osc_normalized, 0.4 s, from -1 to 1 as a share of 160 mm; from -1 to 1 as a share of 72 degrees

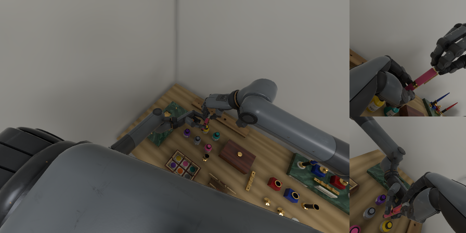R 437 -18 233, 1 -1 -100, 24 97 -1, 6, tips 17 36 123, 25 58 124, 6 58 125, -13 40 63. L 440 -12 143, -17 -98 -1, -98 17 -1, 8, tips 16 -34 123, 25 -59 125, 6 -59 124, -14 -42 56. Base. Head 20 60. Camera 112 22 729, 47 17 -87, 34 -94 0

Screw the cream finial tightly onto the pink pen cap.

[0.001, 0.012, -0.001, 0.008, -0.002, -0.591, 1.00, 0.000, 0.000, 0.000, 0.000, 0.000, 0.000, 0.000, 0.000, 0.000, 0.000, 0.000, -0.010, 0.000, 0.000, 0.000, 0.000, 0.000, 0.000, 1.00, 0.000, 0.000, 0.000, 0.000, 0.000, 0.000, 0.000, 0.000, 0.000, 0.000, 0.000, 0.000, 0.000, 0.000, 0.000, 0.000, 0.000]
